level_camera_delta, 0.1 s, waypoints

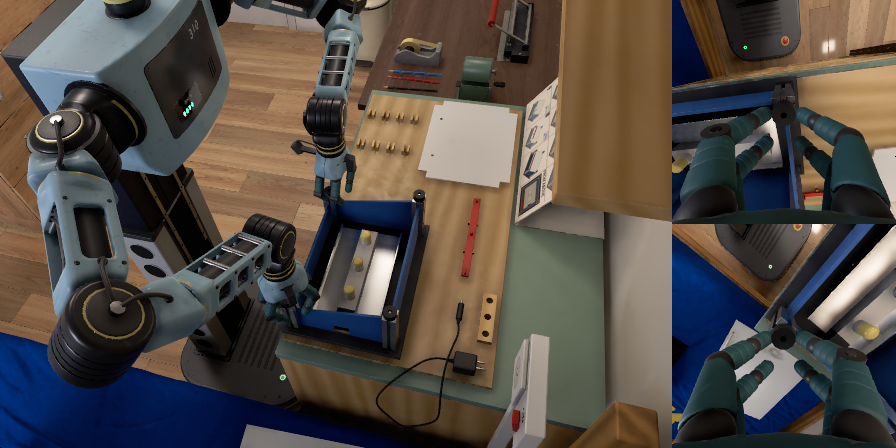R -161 869 473, 1 100 0, 91 0 41, 22, tips 19 -19 131, 19 20 131, -19 20 131, -19 -20 131. L -74 869 753, 0 100 0, 41 0 91, 23, tips 19 19 131, 19 -20 131, -19 -20 131, -19 20 131. Base. Camera 1793, -7 79 61, 100 9 0

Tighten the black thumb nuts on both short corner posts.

R494499499500537500481t500509496i500487495m500488495r500512495 L496500495500540500481t500490496i500516494m500516494r500484494 B501500500
